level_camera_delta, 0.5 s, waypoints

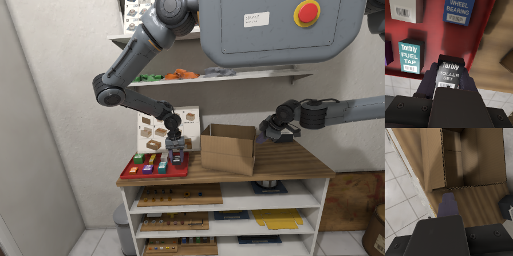R 281 353 756, -27 78 56, 26 -50 82, 0. L -115 477 852, 0 100 0, 100 0 -3, 43. Base. Camera 545, -2 34 94, 100 7 0

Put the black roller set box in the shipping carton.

R500500500500500500501 L557380578565487506491 B500500500
